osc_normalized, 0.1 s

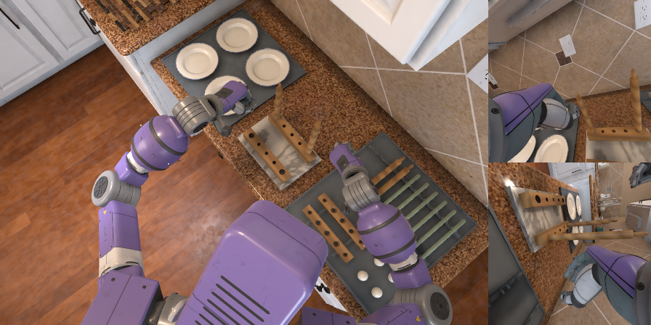R 601 -245 152, 57 -44 -70, 58 81 -5, 26, tips 15 26 124, 24 68 125, 7 68 125, -10 41 66. L 630 78 283, 16 -29 -94, -94 26 -24, 0, tips 35 -65 102, 21 -42 64, 5 -40 64, -10 -38 59. Base. Camera 192 -50 1118, 31 12 -94, 22 -98 -5

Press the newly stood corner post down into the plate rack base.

[-0.010, -0.085, -0.043, 0.063, 0.096, -0.024, 0.44, 0.000, 0.000, 0.000, 0.000, 0.000, 0.000, 0.000, 0.000, 0.000, 0.000, 0.000, 0.000, -0.010, -0.112, 0.030, 0.037, 0.005, 0.025, 1.00, 0.000, 0.000, 0.000, 0.000, 0.000, 0.000, 0.000, 0.000, 0.000, 0.000, 0.000, 0.000, 0.000, 0.000, 0.000]
